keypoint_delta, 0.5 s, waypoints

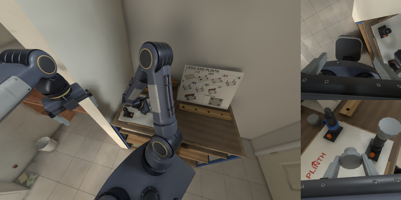R 19 616 393, 66 73 17, 28 -3 -96, 48. L -284 361 213, 0 100 0, 69 0 73, 110. Base. Head -46 52. Camera 727, 0 79 61, 100 0 0

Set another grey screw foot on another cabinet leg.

R477418519350565448382563476 L501500500500499500500500500 B500500500 E504498
